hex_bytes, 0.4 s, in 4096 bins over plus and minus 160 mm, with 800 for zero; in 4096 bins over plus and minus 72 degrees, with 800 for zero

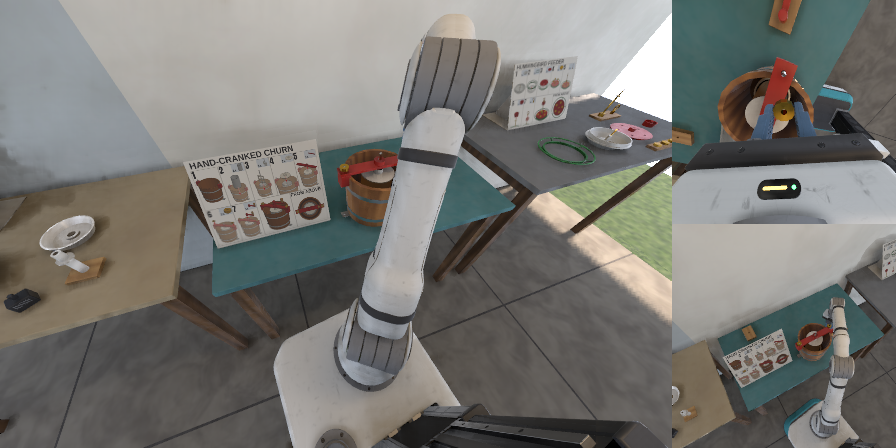R 236 373 657, -1 100 -1, 69 0 -72, 28. Base. Camera 1414, 0 77 64, 100 0 0

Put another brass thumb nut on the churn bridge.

8E48409928008077A1FFA800800800
